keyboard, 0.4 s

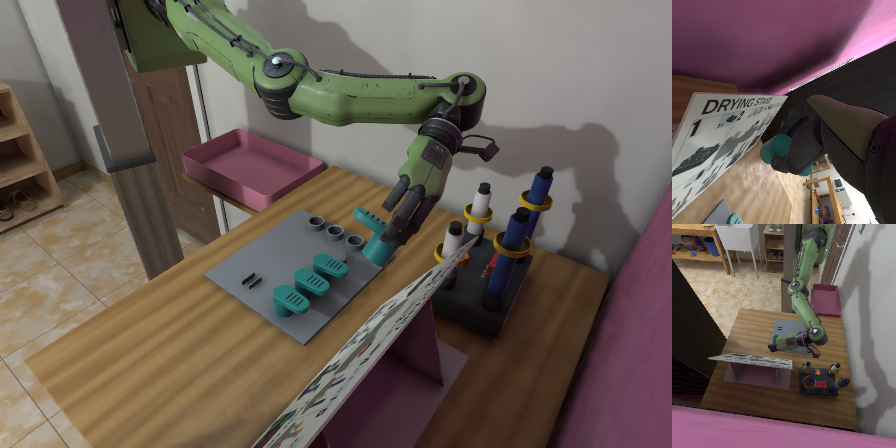R 84 381 476, -51 84 -19, -17 -32 -93, 34, tips 15 22 124, 23 71 125, 6 71 125, -10 43 56. Base. Camera 662, 0 61 79, 100 0 0

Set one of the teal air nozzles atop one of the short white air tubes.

> d45 r8 w32 i4 e2 l13 x14
